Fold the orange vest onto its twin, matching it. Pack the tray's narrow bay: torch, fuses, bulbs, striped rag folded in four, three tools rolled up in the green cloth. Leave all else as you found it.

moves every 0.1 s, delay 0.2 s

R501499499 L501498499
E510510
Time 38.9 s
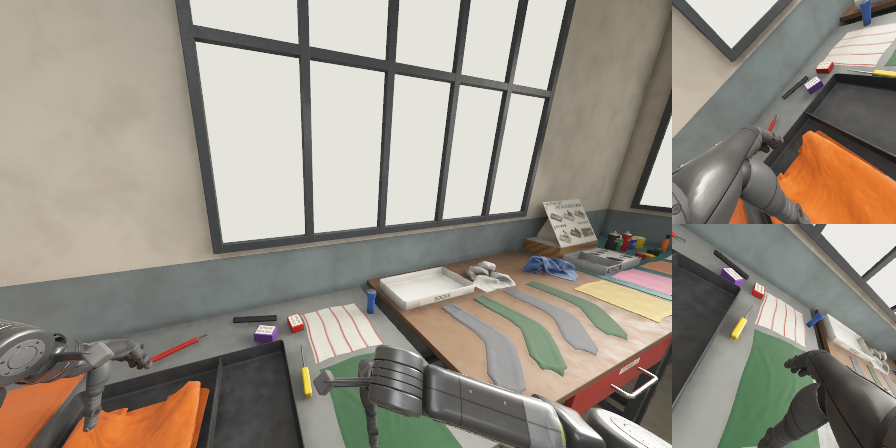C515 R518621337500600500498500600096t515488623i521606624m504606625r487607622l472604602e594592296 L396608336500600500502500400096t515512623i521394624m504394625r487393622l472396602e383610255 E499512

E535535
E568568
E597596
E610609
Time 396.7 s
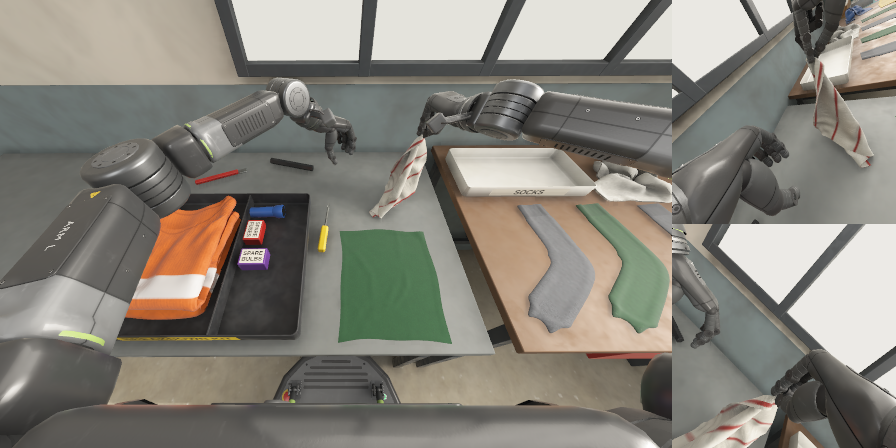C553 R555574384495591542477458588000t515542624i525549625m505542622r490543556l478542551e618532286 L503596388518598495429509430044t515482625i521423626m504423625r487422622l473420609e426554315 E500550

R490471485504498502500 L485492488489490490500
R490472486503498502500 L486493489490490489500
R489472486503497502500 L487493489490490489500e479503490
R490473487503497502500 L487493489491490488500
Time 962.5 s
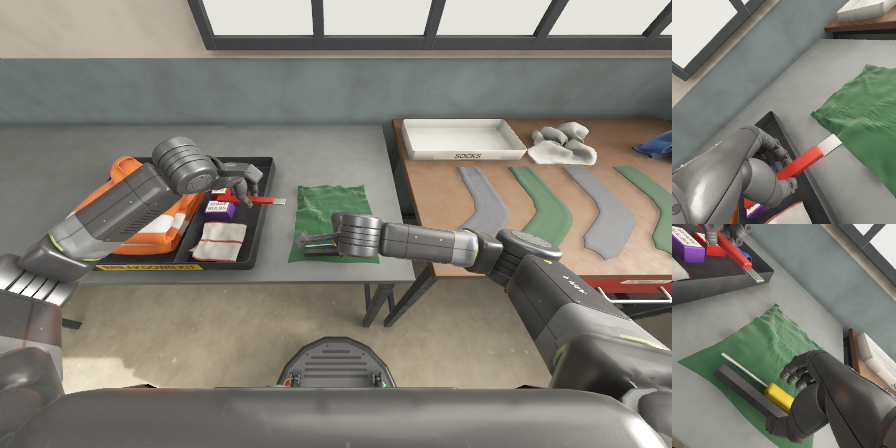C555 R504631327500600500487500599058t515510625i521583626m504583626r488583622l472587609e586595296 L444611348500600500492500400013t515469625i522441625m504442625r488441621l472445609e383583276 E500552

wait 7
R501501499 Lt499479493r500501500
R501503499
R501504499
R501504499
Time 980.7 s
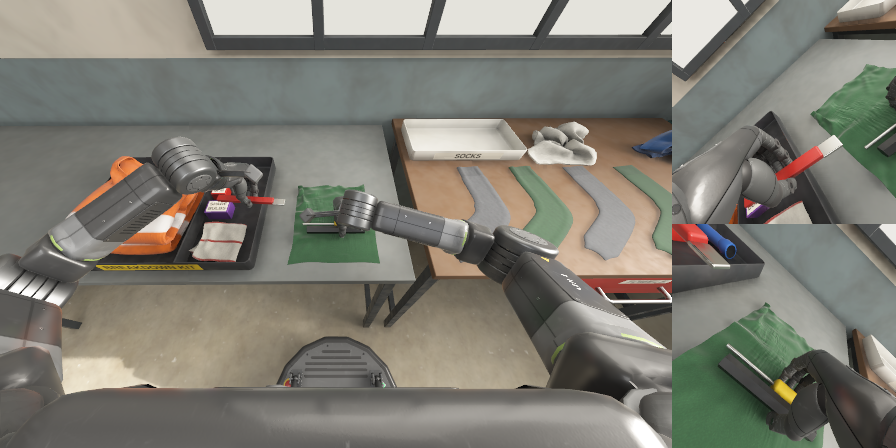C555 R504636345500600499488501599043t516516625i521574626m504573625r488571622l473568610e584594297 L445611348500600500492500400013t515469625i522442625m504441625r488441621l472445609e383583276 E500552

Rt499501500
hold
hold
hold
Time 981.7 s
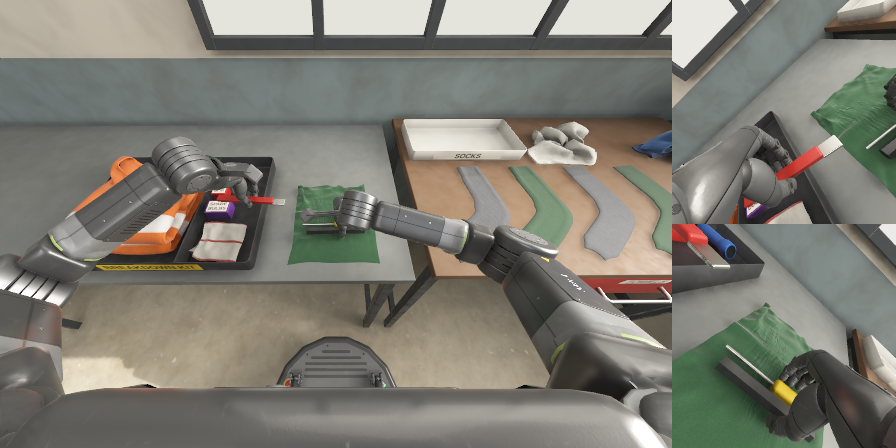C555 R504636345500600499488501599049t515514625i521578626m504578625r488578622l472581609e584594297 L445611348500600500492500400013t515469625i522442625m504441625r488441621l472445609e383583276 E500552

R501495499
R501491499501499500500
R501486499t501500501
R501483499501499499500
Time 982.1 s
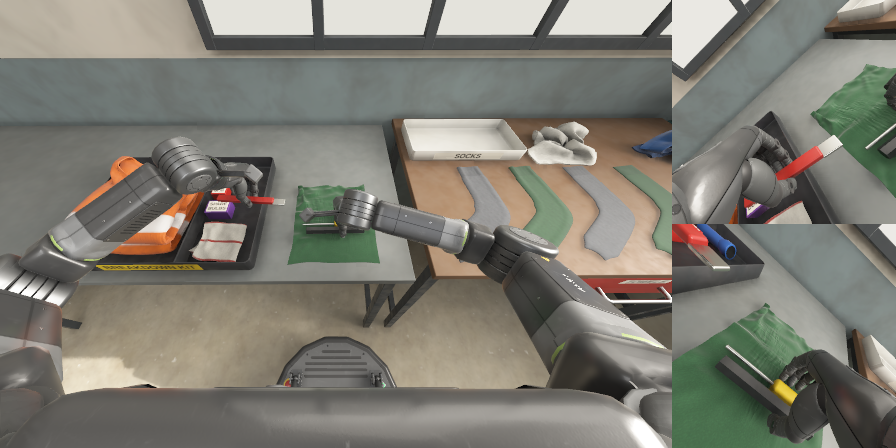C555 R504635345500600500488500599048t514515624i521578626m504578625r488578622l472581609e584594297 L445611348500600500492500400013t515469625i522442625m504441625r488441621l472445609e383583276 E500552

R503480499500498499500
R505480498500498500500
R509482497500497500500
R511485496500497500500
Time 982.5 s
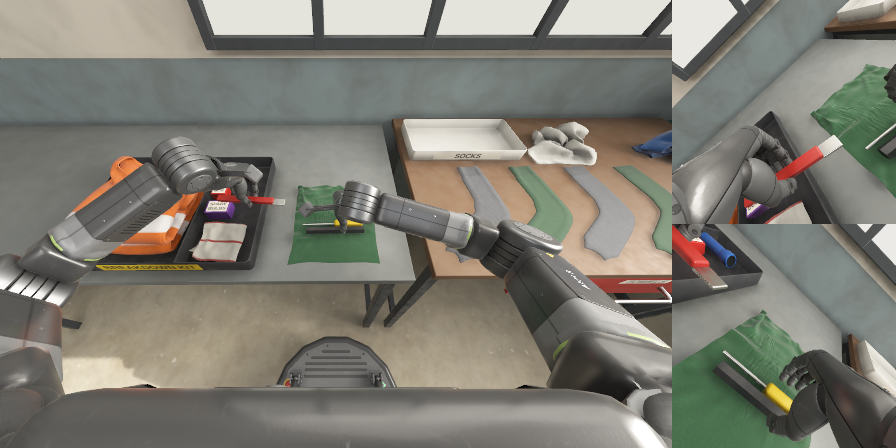C555 R505629345501600500486500599049t515515625i521578626m504578625r488578622l472581609e584592299 L445611348500600500492500400013t515469625i522442625m504441625r488441621l472445609e383583276 E500552

R512488497500497500500
R509491497
hold
hold
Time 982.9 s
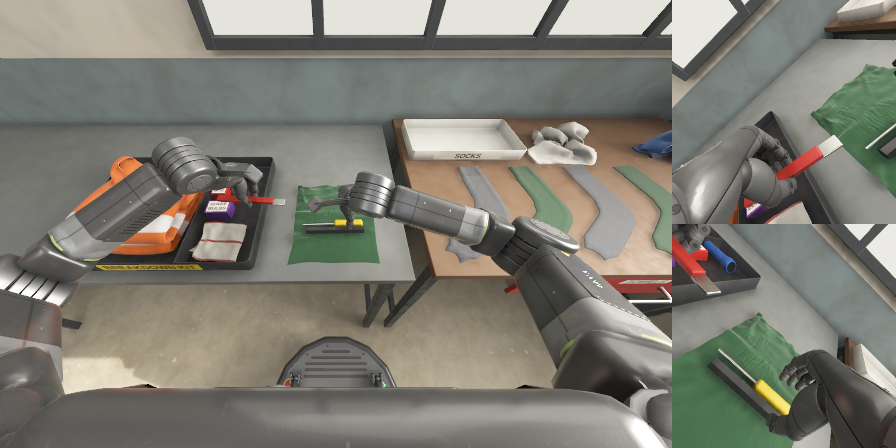C555 R509624344500600500483500598049t515515625i521578626m504578625r488578622l472581609e588589298 L445611348500600500492500400013t515469625i522442625m504441625r488441621l472445609e383583276 E500552

R501499499
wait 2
R505498498500498500500 L502498499
R510496498500497500500 L503498499
R517494497500496500500 L505499499
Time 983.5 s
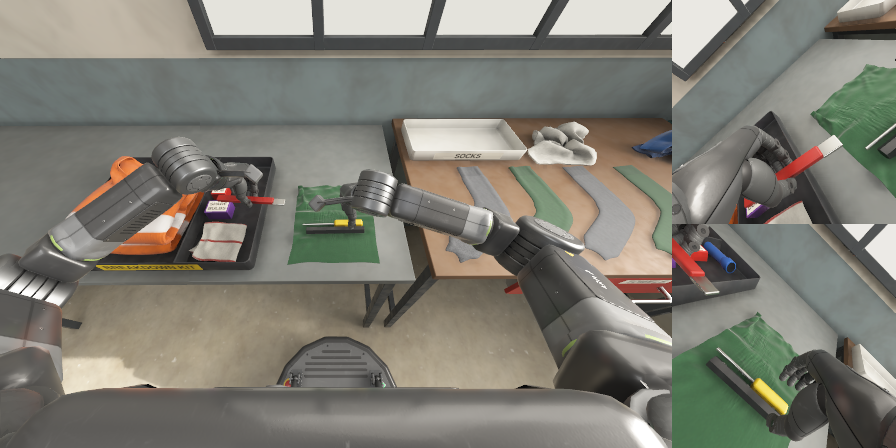C555 R509623343500600500482500598049t515515625i521578626m504578625r488578622l472581609e590589298 L444611348500600500492500400013t515469625i522442625m504441625r488441621l472445609e383583276 E500552

R522493496500495501500e525490491 L507499498
R528491494500493501500 L510499498500499500500
R533490494500491500500 L513500498t501478492m501507497r500502499
R535490494500490500500 L517501497
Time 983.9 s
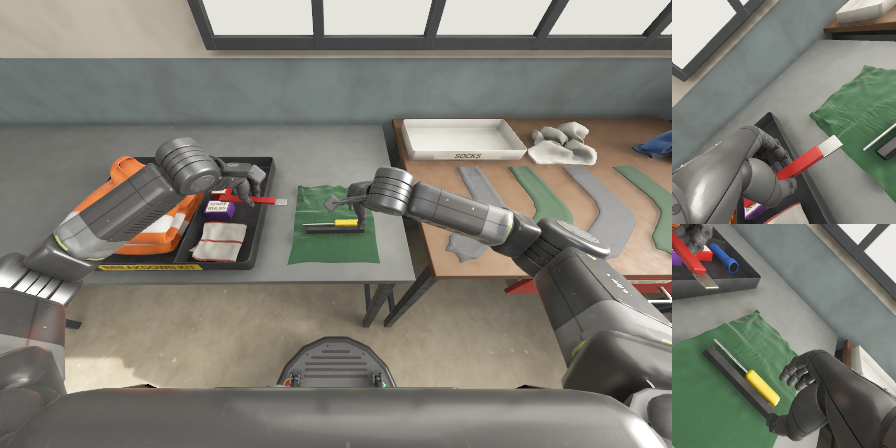C555 R518620342500600500475500597049t515515625i521578626m504578625r488578622l473581609e599585294 L447611348500600500492500400013t515469625i522442625m504441625r488441621l472445609e384584277 E500552

R536492494500490500500 L521502497
R536495494500491500500 L526502496500499500500
R535498494500492500500 L530503496
R531499494500493500500 L533503495
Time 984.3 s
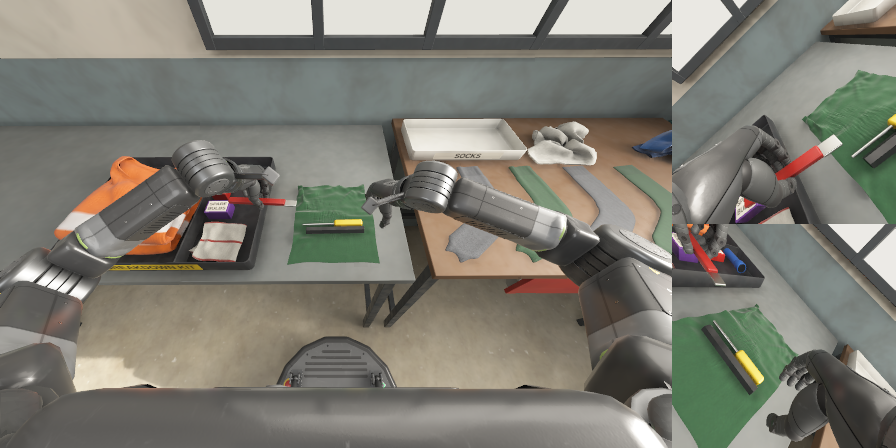C555 R532618340500600500462500592049t515515625i521578626m504578625r488578622l473581609e613580285 L454613347500600500493500400013t515469625i522441625m504441625r488441621l472445609e389586281 E500552

R527499494500493500500 L535503495
R522498495500494500500 L535504494
R520499496500495500500 L535505494
R518499497500496500500 L535506494
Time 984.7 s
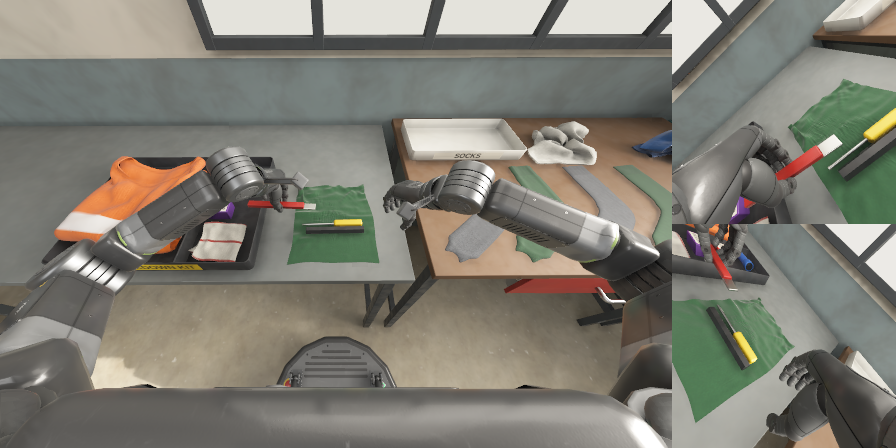C555 R541618338500600500454500589049t515515625i521578626m504578625r488578622l473581609e620577278 L466614346500600500494500400013t515469625i522441625m504441625r488441621l472445609e396590286 E500552

R518499497500496500500 L535506494e528506514
R516499497500496500500 L535507494e528506513
R516499497500496500500 L534508494e528507511
R514499497500496500500 L533511494e528509509
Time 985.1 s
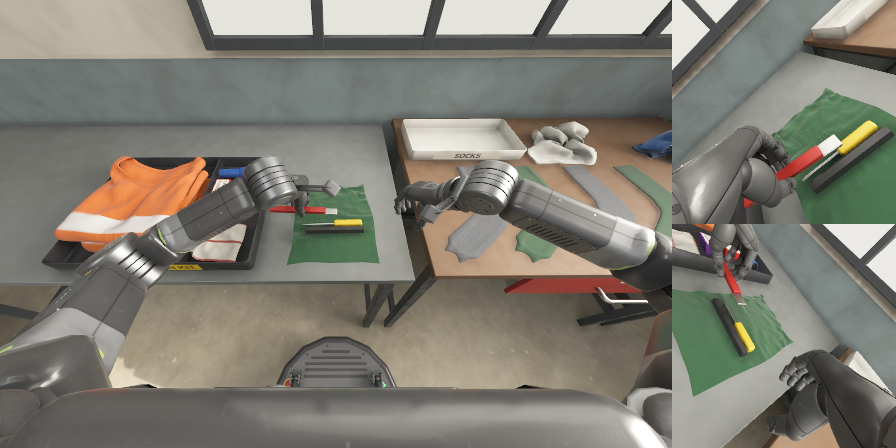C555 R549618337500600500449500586049t515515625i521578626m504578625r488578622l473581609e625573272 L480617344500600500494500400013t515469625i522441625m504441625r488441621l472445609e407594292 E500552

R513498498500496500500 L531512494500499500500e527509506
R510499498500497500500 L527513495e524508504
R507499498500497500500 L522512496
R505499498 L515510497
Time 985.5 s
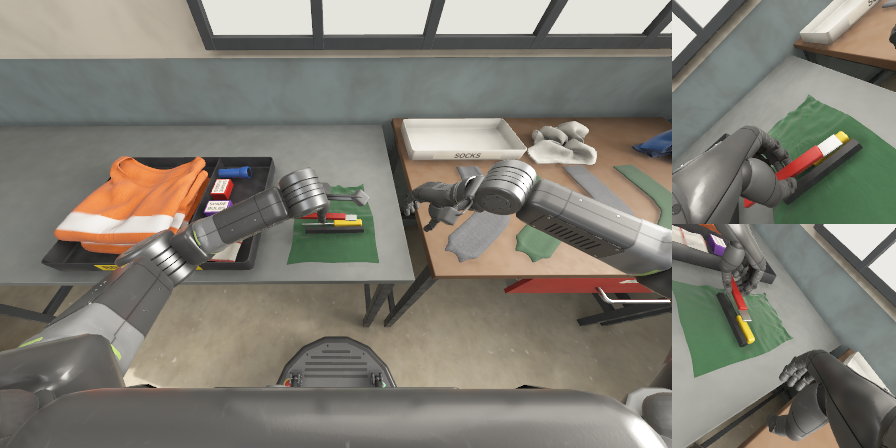C555 R555618337500600500444500583049t515515625i521578626m504578625r488578622l473581609e629570266 L495622342500600500495500400013t515469625i522441625m504441625r488441621l472445609e420597296 E500552

R503498499 L510507497
L505502498
hold
L499499499
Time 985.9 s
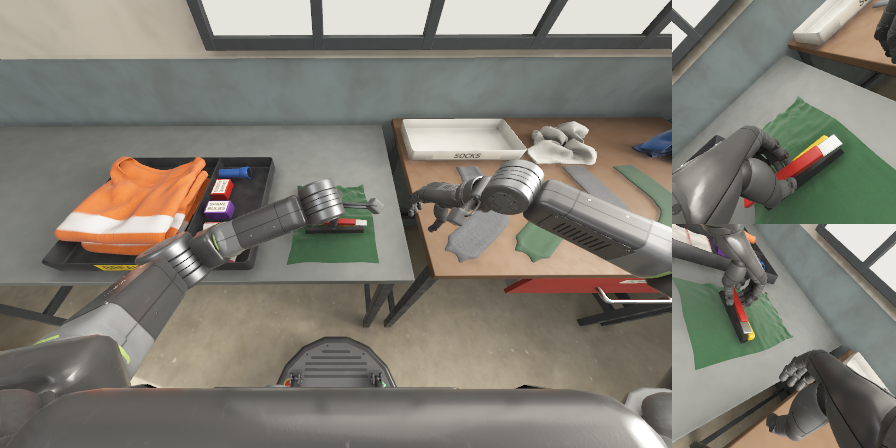C555 R557618336500600500442500582049t515515625i521578626m504578625r488578622l473581609e629569265 L499626341500600500495500400013t515469625i522441625m504441625r488441621l472445609e424599296 E500552

hold
hold
R499499499
hold
R497499499 L497499499
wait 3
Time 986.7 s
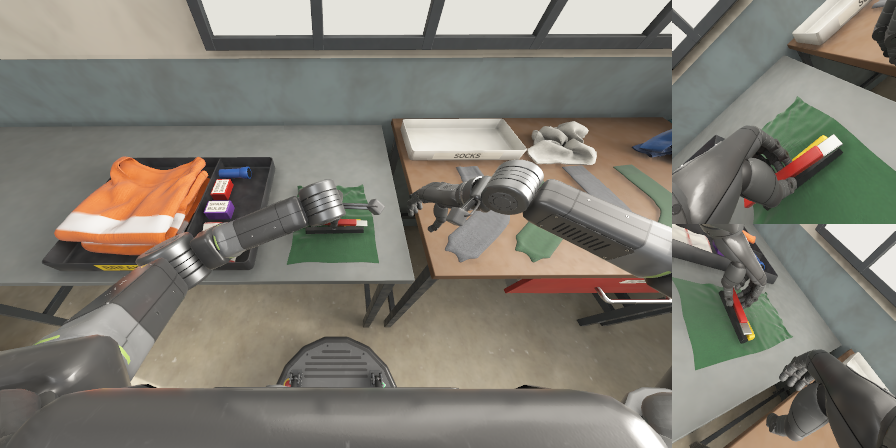C555 R556618336500600500442500582049t515515625i521578626m504578625r488578622l473581609e629569265 L499626341500600500495500400013t515469625i522441625m504441625r488441621l472445609e424599296 E500552

L499500500500499500500
L498502500500498500500
L496505500500497499500
L495507500500497499500
L495506500501497500500
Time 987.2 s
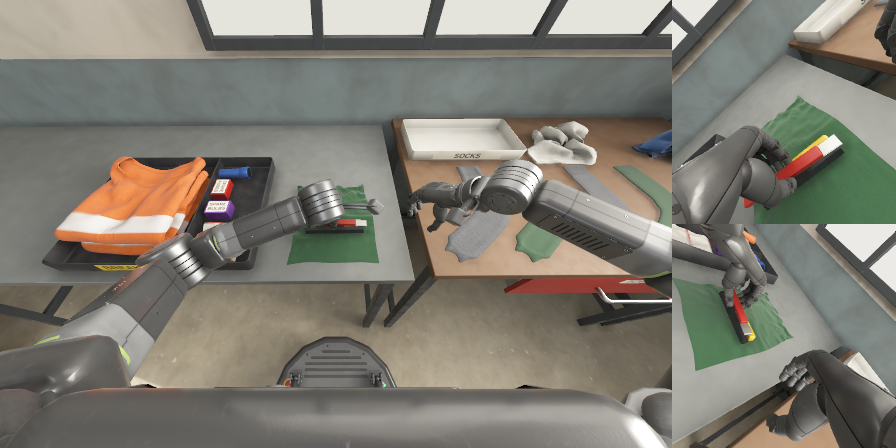C555 R556618336500600500442500582049t515515625i521578626m504578625r488578622l473581609e629569265 L499627341500600500496500400013t515469625i522441625m504441625r488441621l472445609e424600296 E500552

L496504500501497500500
hold
hold
hold
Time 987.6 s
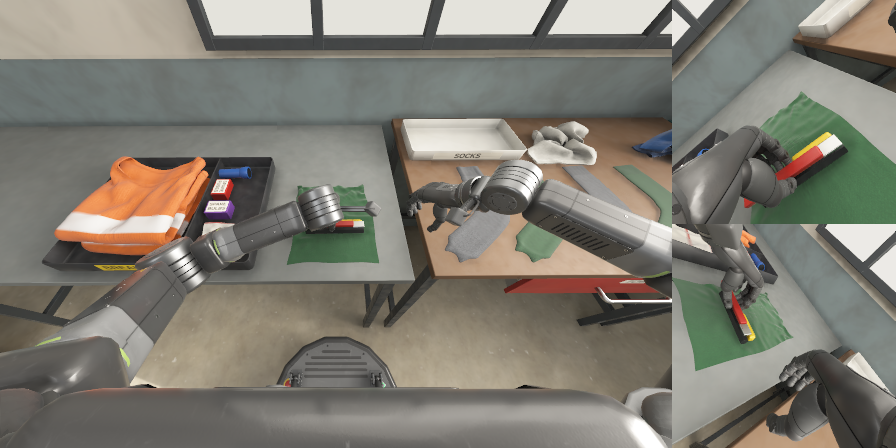C555 R556618336500600500442500582049t515515625i521578626m504578625r488578622l473581609e629569265 L497630342500600500501500400013t515469625i522441625m504441625r488441621l472445609e423601294 E500552

R499499499
L499500499
L499501499
L499502499
L499502499
L499502499
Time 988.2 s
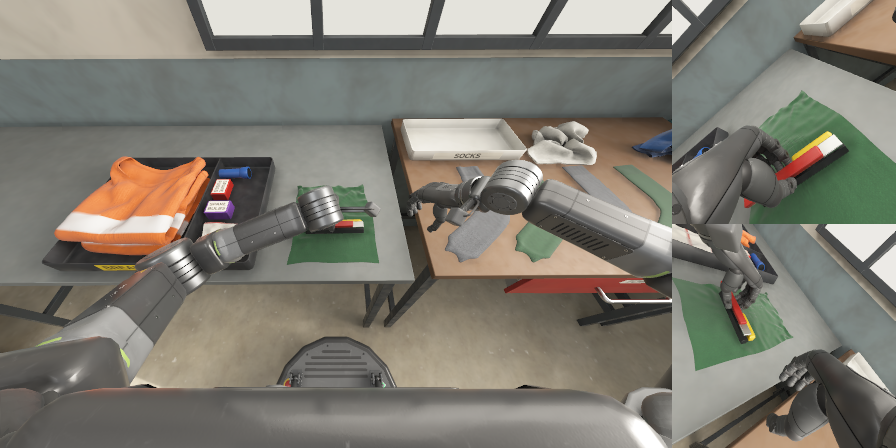C555 R556618336500600500442500582049t515515625i521578626m504578625r488578622l473581609e629569265 L497630342500600500501500400013t515469625i522441625m504441625r488441621l472445609e423601294 E500552

L499502499
L499502499499500500500
L499502499
L499502499
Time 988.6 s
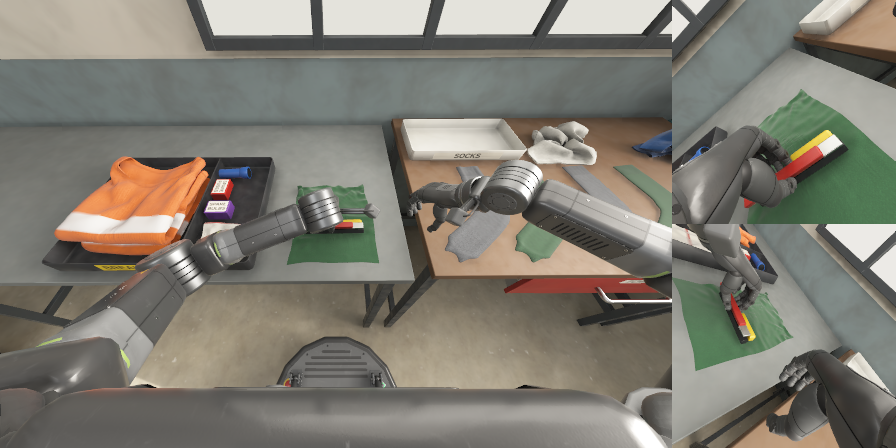C555 R556618336500600500442500582049t515515625i521578626m504578625r488578622l473581609e629569265 L497631342500600500501500400013t515469625i522441625m504441625r488441621l472445609e423602294 E500552

L499499499
hold
hold
hold
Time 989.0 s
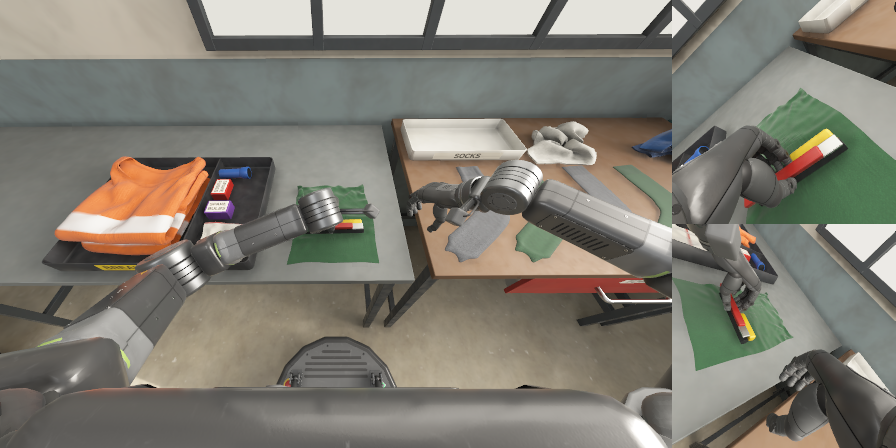C555 R556618336500600500442500582049t515515625i521578626m504578625r488578622l473581609e629570265 L497632342500600500501500400013t515469625i522441625m504441625r488441621l472445609e423602294 E500552

hold
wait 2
L499499500
L498499500
L496499499
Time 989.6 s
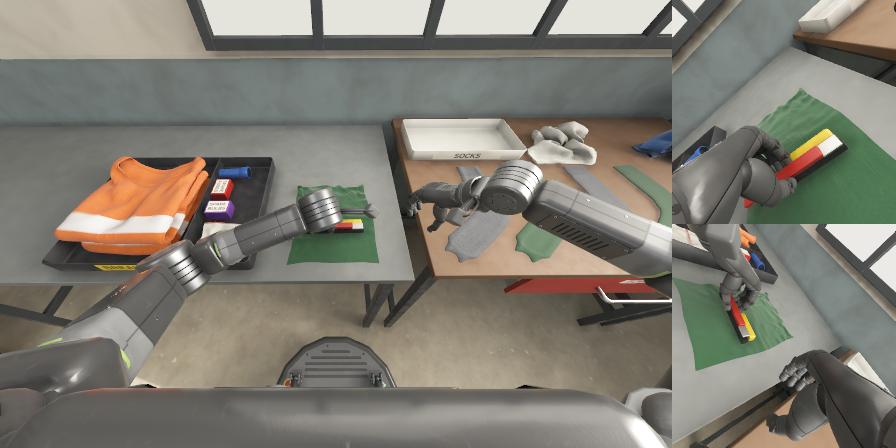C555 R556618336500600500442500582049t515515625i521578626m504578625r488578622l473581609e629569265 L497632342500600500501500400013t515469625i522441625m504441625r488441621l472445609e423602294 E500552

L496499499501499500500
L496500499t499478492
L497501499
L498502499
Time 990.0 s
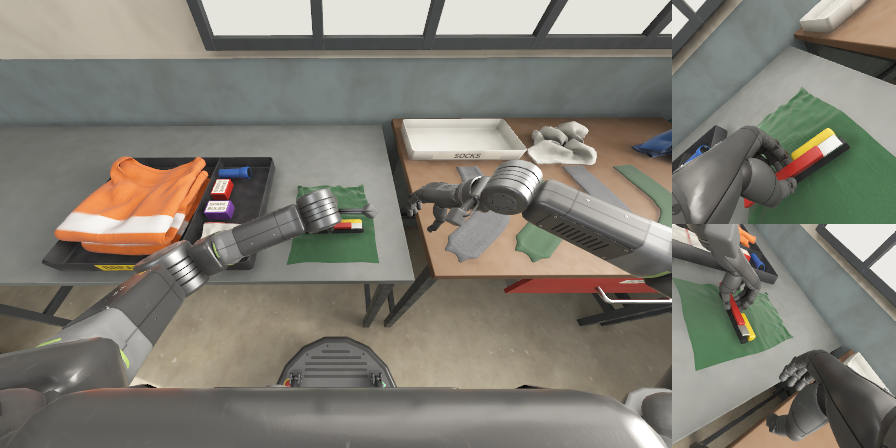C555 R556618336500600500442500582049t515515625i521578626m504578625r488578622l473581609e629569265 L496632342500600500501500400013t515469625i522441625m504441625r488441621l472445609e422602294 E500552

L499499499
hold
hold
L499499500
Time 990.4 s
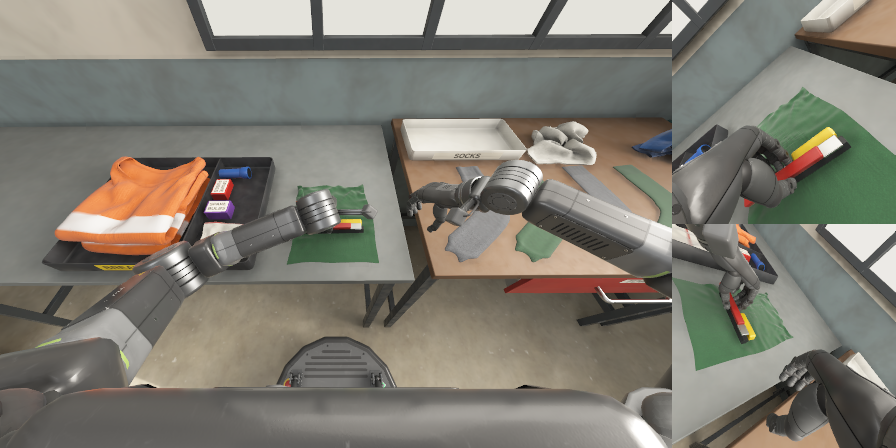C555 R556618337500600500442500582049t515515625i521578626m504578625r488578622l473581609e629570265 L496632342500600500502500400013t515469625i522442625m504441625r488441621l472445609e422602293 E500552

hold
hold
Lt500486495i499507497m500505498r500501500
Lt500497499i500502499m500501499r500501500
Lt500501500i500499500m500499500r500499500l500499500
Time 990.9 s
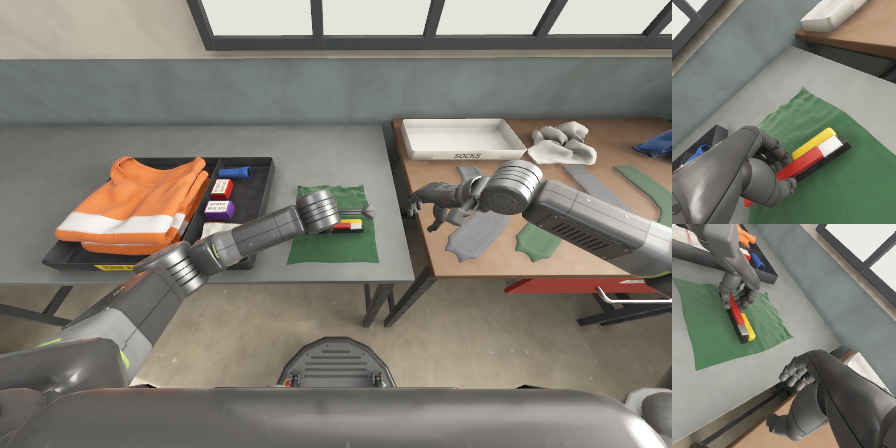C555 R556618336500600500442500582049t515515625i521578626m504578625r488578622l473581609e629570265 L496632342500600500502500400013t515469625i522442625m504441625r488441621l472445609e422602293 E500552

Lt500501500i500499500m500498500r500498500l500498500
Lt500501500i500498500m500498500r500497500l500497500
Lt500502500i500497500m500498500r500497500l500497500
Lt500505500i500493500m500495500r500494500l500493500
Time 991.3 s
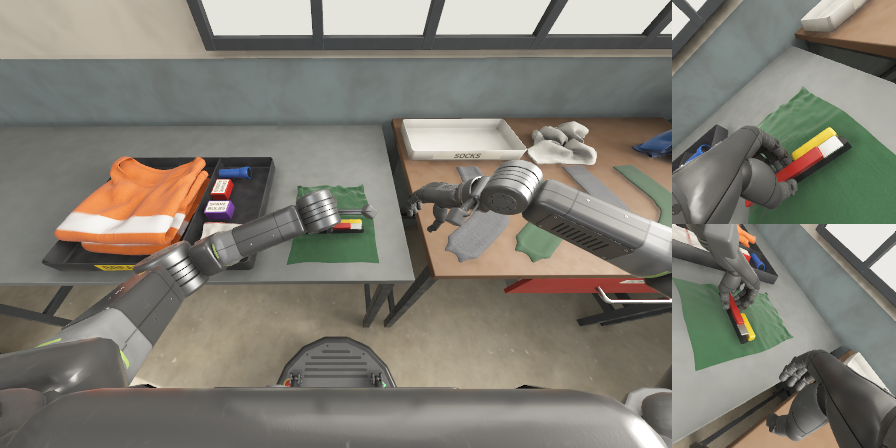C555 R556618336500600500442500582049t515515625i521578626m504578625r488578622l473581609e629569265 L496632342500600500502500400017t515472625i521440625m504439625r488439621l472443609e422602293 E500552

Lt500503500m500495500l500492500
Lt500501500l500492500
Lt500499500l500494500
Lm500499501
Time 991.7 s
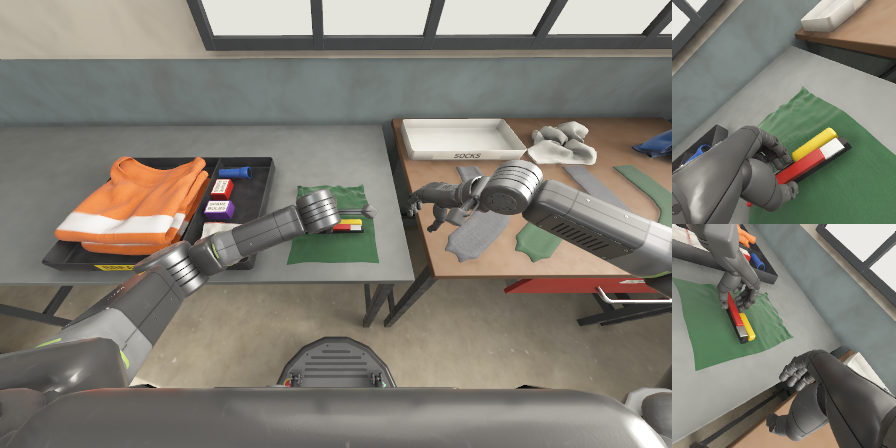C555 R556618336500600500442500582049t515515625i521578626m504578625r488578622l473581609e629569265 L496632342500600500502500400026t515475625i521434625m504435625r488434621l472437609e422602293 E500552

hold
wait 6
L499496499
L499492499500501500500
L499487499
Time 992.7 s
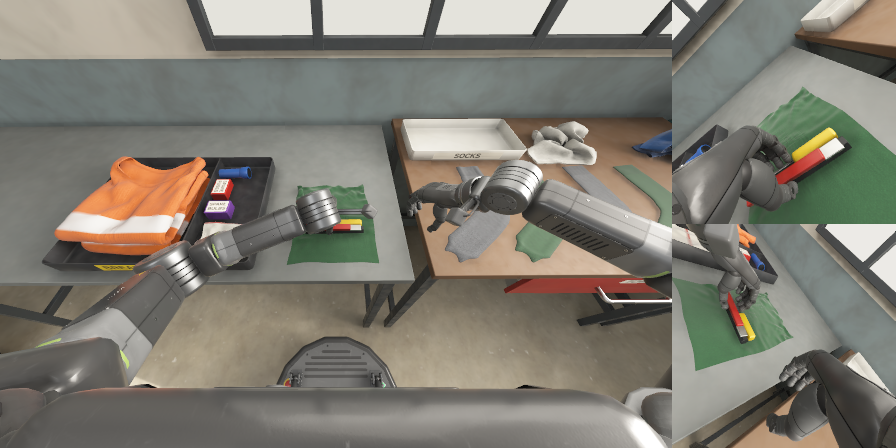C555 R556618336500600500442500582049t515515625i521578626m504578625r488578622l473581609e629569265 L496632342500600500502500400027t515474625i521433625m504433626r488433621l472431609e422602293 E500552

L498485499
L497484498500502500500
L495484496500503500500
L491487494500503500500
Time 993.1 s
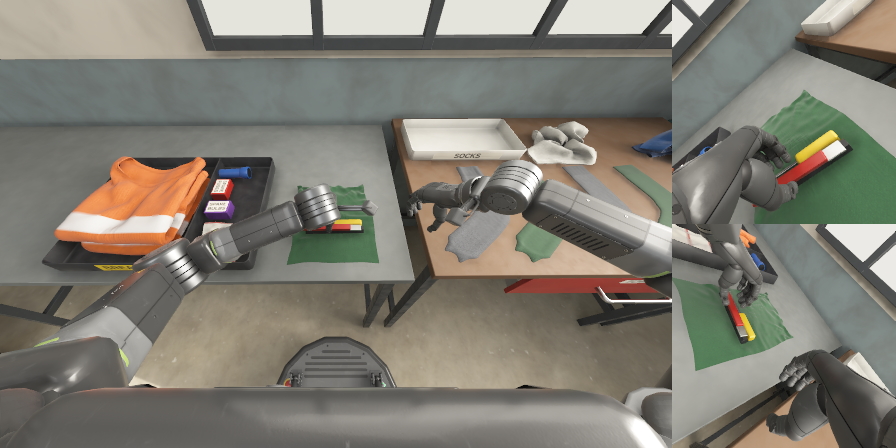C555 R556618336500600500442500582049t515515625i521578626m504578625r488578622l473581609e629569265 L495627341500600500501500400027t515474625i521433625m504433626r488433621l472431609e422600295 E500552

L489491492500503500500
L490493492500503500500
L493495494
L496498496
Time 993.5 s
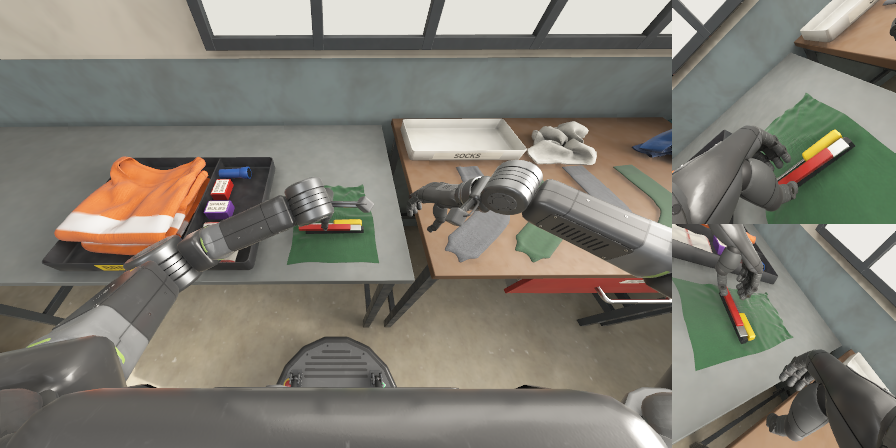C555 R556618336500600500442500582049t515515625i521578626m504578625r488578622l473581609e629570265 L492623339500600500496500400027t515474625i521433625m504433626r488433621l472431609e418599294 E500552

L498499498
hold
hold
R495499498500501500500t500505500i500494500m500495500r500495500l500493500 L496499497500501500500t500504500i500495500m500495500r500495500l500494500
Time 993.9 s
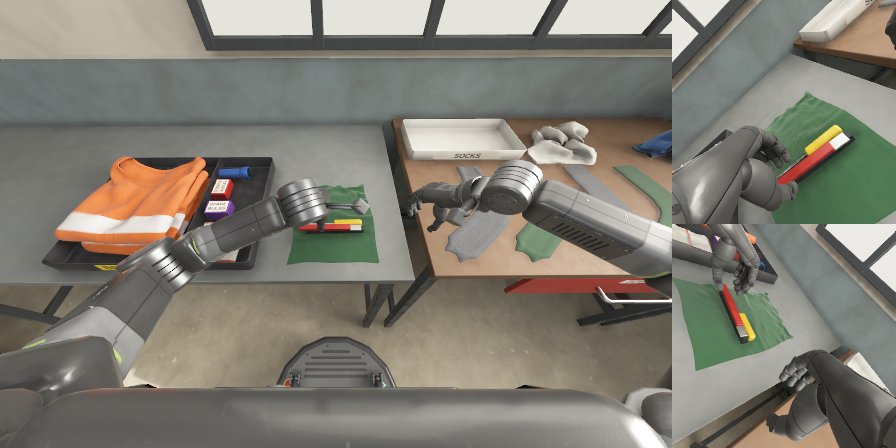C555 R556618336500600500442500582049t515515625i521578626m504578625r488578622l473581609e629569265 L491622338500600500495500400027t515474625i521433625m504433626r488433621l472431609e417599294 E500552

R491499496500503500500 L493499495500502500500
R485500494500505500500t500505500m500495500 L489499492500503500500r500496500
R481501492500507500500t500506499i500496499m500498500r500498500 L487499490500503500500
R477503489500508499500t500502500i500499500 L484499487500503500500
R473504487500509499500 L483499485499504500500
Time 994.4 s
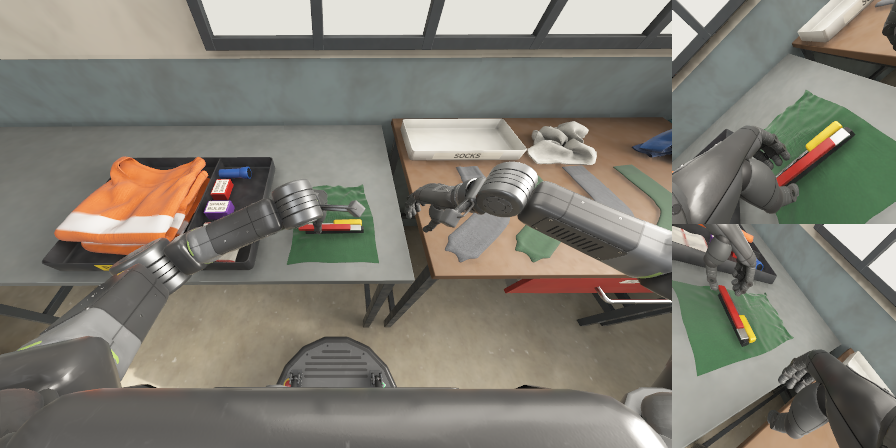C555 R553618335500600500445500584039t515519625i521573626m504573625r488574622l472575609e628571266 L489622337500600500493500400035t514478625i522428625m504428626r488428621l472425609e414599292 E500552

R471504487500510500500i500501500 L484499484499504500500
R471504487500510500500 L486500484500504500500
R472505487500509500500 L488501485500504500500e482496490
R472505486500508500500 L489502485500504500500
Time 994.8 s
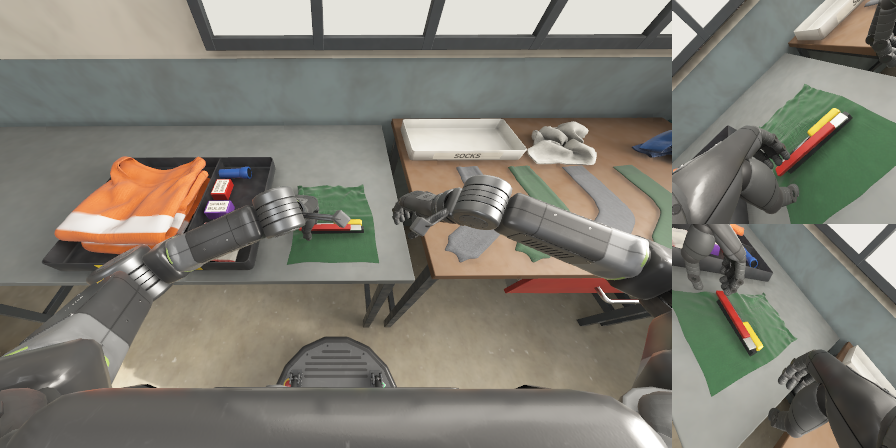C555 R544620331500600500456500590036t515521625i521572626m504573625r488573622l472575609e624576272 L483622331500600500488499401035t514478625i522428625m504428626r487427621l472425609e407599288 E500552

R472505487500508500500 L490503486500504500500
R472507486500508500500 L492506485500504500500
R474510486500507500500 L493508486
R477513487500507500500e477518512 L494511487500502500500
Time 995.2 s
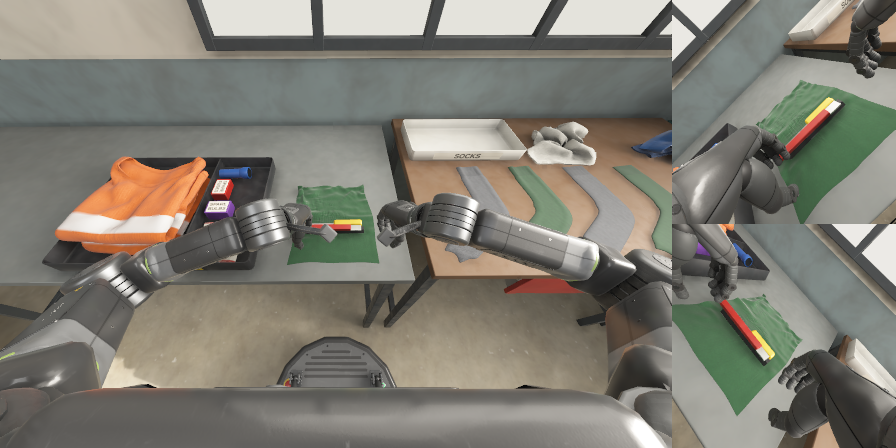C555 R531622326500600500469500595036t515521625i521572625m504573625r488573622l472575609e613586281 L479623325500600500481500402035t514478625i522428625m504428626r487427621l472425609e399598283 E500552

R484516490500505499500 L496513490
R490517493500504499500 L497516493
R495515495 L499514496
R497511497500501500500 L499510498
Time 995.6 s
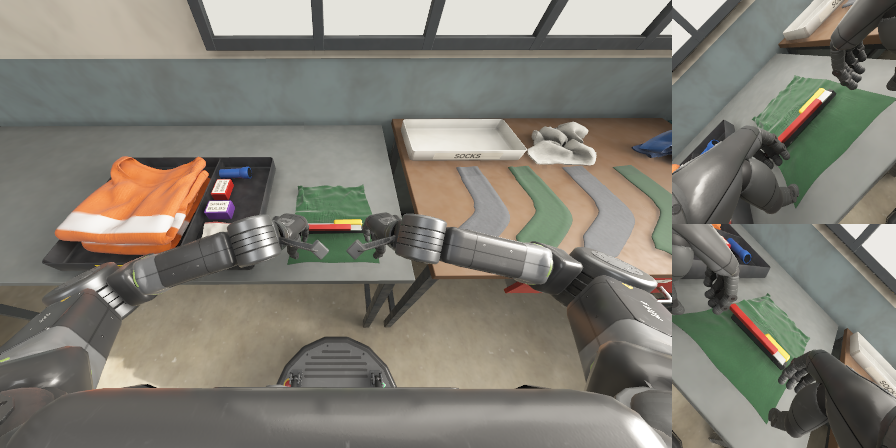C555 R523628321500600500477500597036t515521625i521572625m504573625r488573622l472575609e606593284 L477628320500600500479500402035t514478625i522428625m504428626r487427621l472425609e396600278 E500552

R499505498 L500505499
hold
hold
hold
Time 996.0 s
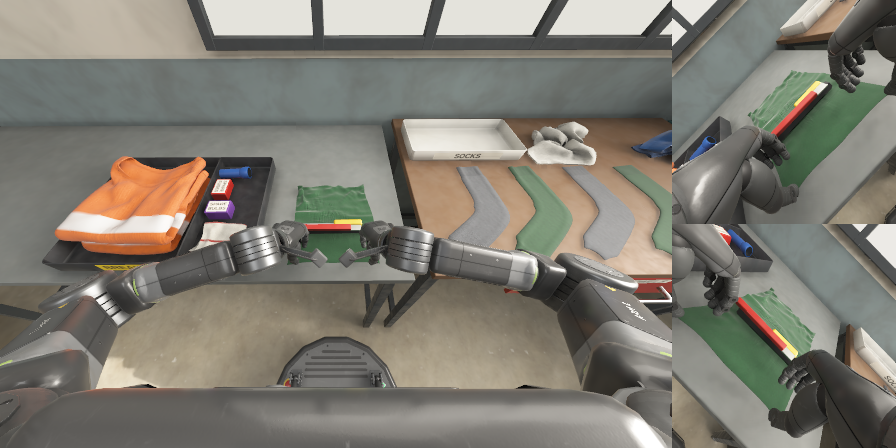C555 R522632320500600500479500598036t515521625i521572625m504573625r488573622l472575609e605594283 L476632320500600500479500402035t514478625i522428625m504428626r487427621l472425609e396600277 E500552

hold
hold
R501499501 L501499500
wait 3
R500501499500501500500 L500501499
